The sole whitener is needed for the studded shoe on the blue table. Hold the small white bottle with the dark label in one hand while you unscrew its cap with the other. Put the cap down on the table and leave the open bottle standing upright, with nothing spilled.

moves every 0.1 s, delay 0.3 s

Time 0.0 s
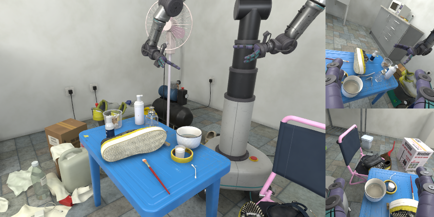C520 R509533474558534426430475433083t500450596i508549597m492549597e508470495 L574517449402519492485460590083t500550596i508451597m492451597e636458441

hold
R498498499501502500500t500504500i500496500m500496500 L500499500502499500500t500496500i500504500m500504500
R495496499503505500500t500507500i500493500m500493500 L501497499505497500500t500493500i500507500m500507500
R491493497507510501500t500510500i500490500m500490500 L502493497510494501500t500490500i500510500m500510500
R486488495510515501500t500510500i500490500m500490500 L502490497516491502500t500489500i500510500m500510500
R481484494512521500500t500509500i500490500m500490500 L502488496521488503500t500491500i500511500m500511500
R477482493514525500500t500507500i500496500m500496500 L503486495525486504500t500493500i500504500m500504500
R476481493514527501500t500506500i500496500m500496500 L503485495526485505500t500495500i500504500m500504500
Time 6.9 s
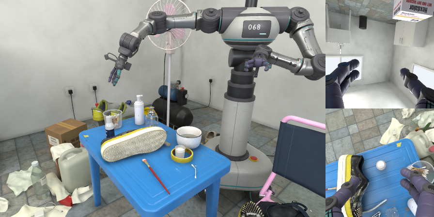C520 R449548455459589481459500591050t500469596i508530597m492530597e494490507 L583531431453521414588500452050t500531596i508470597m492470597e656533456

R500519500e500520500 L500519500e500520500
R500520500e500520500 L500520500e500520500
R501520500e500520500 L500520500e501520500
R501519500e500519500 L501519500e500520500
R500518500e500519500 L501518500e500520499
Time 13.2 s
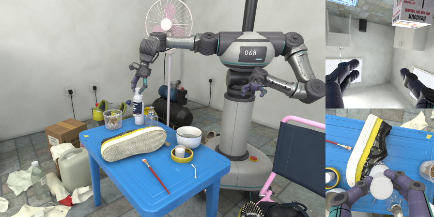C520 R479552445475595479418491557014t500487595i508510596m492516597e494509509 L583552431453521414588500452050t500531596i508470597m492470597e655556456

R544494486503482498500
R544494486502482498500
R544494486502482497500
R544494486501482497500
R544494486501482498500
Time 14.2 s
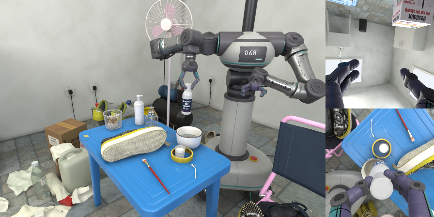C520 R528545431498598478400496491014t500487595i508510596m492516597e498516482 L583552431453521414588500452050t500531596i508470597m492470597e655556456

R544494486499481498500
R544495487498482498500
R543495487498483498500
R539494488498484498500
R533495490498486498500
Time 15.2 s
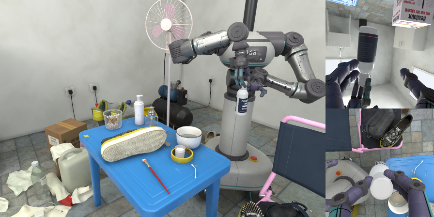C520 R571540418518596478423500436014t500487595i508510596m492516597e519516456 L583552431453521414588500452050t500531596i508470597m492470597e656556456

hold
hold
R500500501500500501500 L497500499
L494500497e494505503
R500499500500500502500t500517492i500491496m500479491 L490500493e490507505
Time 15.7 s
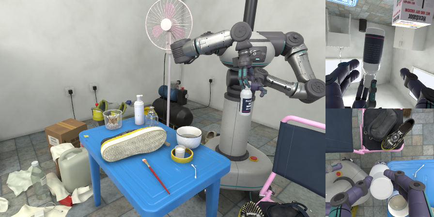C520 R572540418519596477424500435014t500487595i508510596m492516597e519516456 L583552431453521414588500452050t500531596i508470597m492470597e656556456

R500499500500500502500 L486500490e487503501
R500500500500500503500 L484500486
R500500500501500503500 L483501484
L485503483e488500499
R500499500500500501500 L488503482e490503503
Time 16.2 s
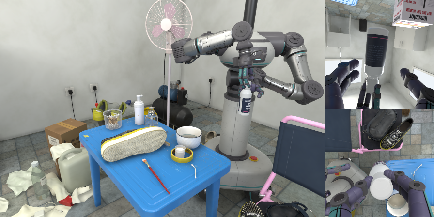C520 R572540418515596477424497435014t500487595i508510596m492516597e520515455 L577552426453521414588500452050t500531596i508470597m492470597e650557456

L489504482e491501501
L490504482e491498497
L491504483e492499499
L492503486e491502503
L495502490e493502503
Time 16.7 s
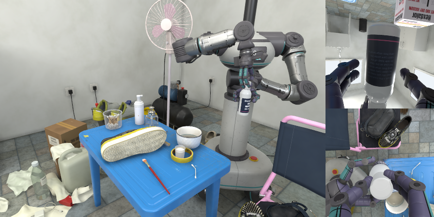C520 R572540418513597478424496435014t500487595i508510596m492516597e521515455 L570554418453521414588500452050t500531596i508470597m492470597e644557455

R500500501 L497501494
L499501497
hold
hold
Lt500498500i500501500m500501500
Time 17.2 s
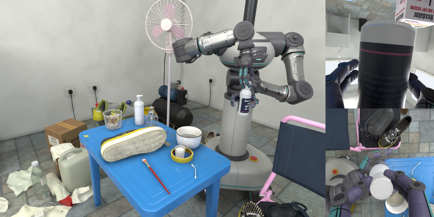C520 R572540418513597478424496435014t500487595i508510596m492516597e521515455 L567555412453521414588500452050t500531596i508470597m492470597e641557456

Lt500495500i500505500m500505500
hold
Li500505500m500505500
Lt500495500i500505500m500505500
Li500505500m500505500
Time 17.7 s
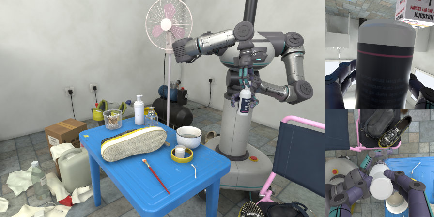C520 R572540418513597478424496435014t500487595i508510596m492516597e521515455 L567555412453521414588500452043t500527596i508473597m492473597e641557456

Lt500495500i500505500m500505500
Lt500494500i500505500m500505500
Ri500492497m500479490 Lt500494500i500506500m500506500
Lt500494500i500506500m500506500
Lt500494500i500506500m500506500
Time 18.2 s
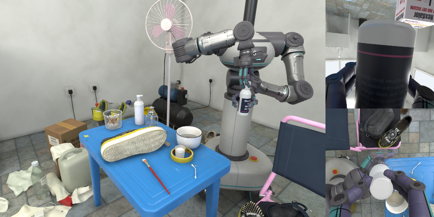C520 R572540418513597478424496435014t500487595i508510596m492516597e521515455 L567555412453521414588500452028t500520597i508481597m492481597e641557456

Lt500494500i500506500m500506500
Lt500494500i500506500m500506500
Lt500494500i500506500m500506500
Lt500494500i500506500m500506500
Lt500494499i500506499m500506499
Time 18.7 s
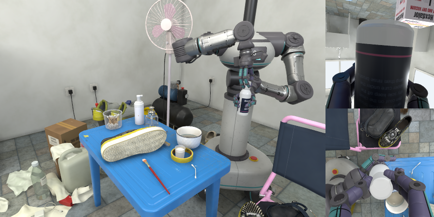C520 R572540418513597478424496435015t500487595i508510596m492515597e521515455 L567555412453521414588500452012t500512597i508488597m492488597e641557456

Lt500494499i500506499m500506499
Lt500492496i500506497m500506497
Lt500479485i500516490m500517490
Lt500472472i500524482m500524482
Lt500473470i500524481m500524481
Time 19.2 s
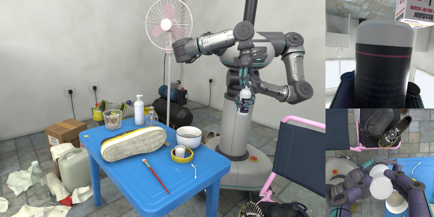C520 R572540418513597478424496435015t500487595i508510596m492515597e521515455 L567555412453521414588500452000t500504596i508496596m492496596e641557456

Rt500514494i500494498m500484493 Lt500476475i500520486m500519486
Rt500505498i500498499m500494498 Lt500478479i500515490m500512493
R500500500t500499500i500500499m500501500 Li500514491m500511494
Ri500500499 Lt500479480i500515490
Lt500481484i500516488m500514491
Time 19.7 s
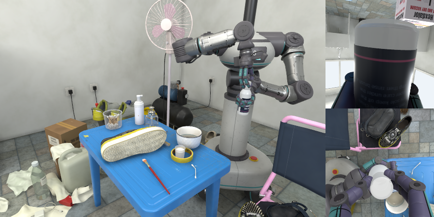C520 R572540418513597478424496435016t500486596i508511596m492516597e521515455 L567555412453521414588500452000t500496590i508505590m492506589e641557456

Rt500499500i500501500m500501500 Lt500482486i500517488m500515490
Rt500497500i500502500m500503500
Rt500493500i500509501m500507500
Rt500490500i500514500m500509500 Lt500481484
Rt500489500i500514500m500510500
Rt500490500i500510500m500508500
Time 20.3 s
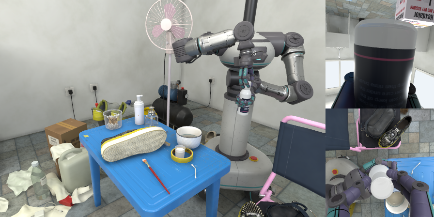C520 R572540418513597478424496435028t500480596i508517596m492522597e521515455 L567555412453521414588500452000t500495589i508504591m492505591e641557456

hold
Rm500502500
hold
hold
hold
